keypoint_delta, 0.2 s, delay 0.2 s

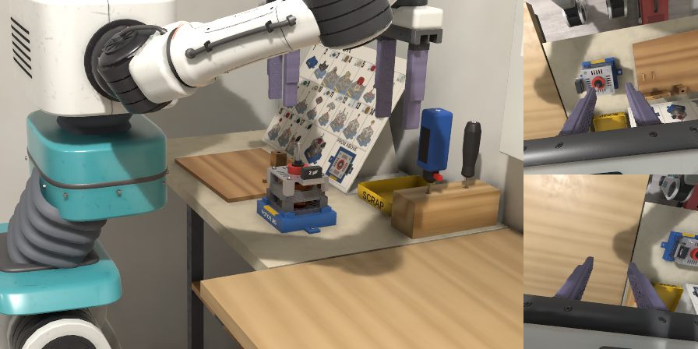R 211 307 1229, 0 100 0, -42 0 91, 64. L 46 344 1506, 1 100 0, -40 1 92, 55. Base. Camera 575, 1 31 95, 100 -2 0

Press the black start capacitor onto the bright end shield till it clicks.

R500500500500501500500501500 L489493516496499506501500496 B500500500
